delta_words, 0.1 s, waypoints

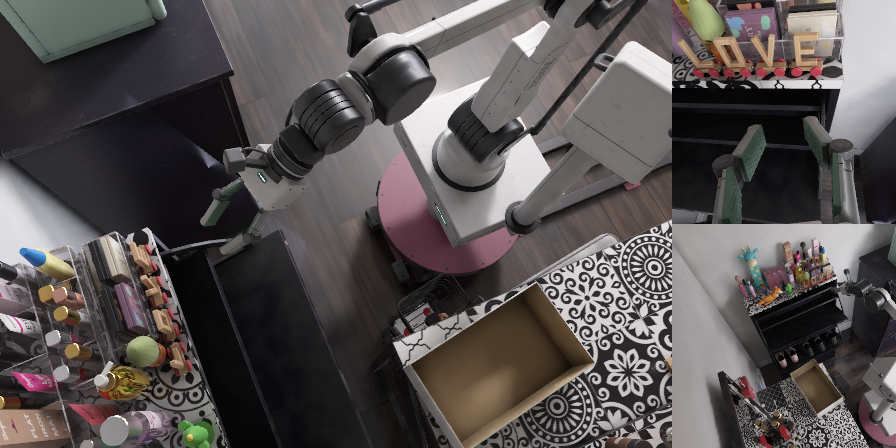R -169 878 254, -66 59 -47, -58 0 81, 41. Camera 2118, 0 96 29, 100 0 0

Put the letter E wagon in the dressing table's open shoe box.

R left 63 up 37 near 10 cw 12 tipleft 1
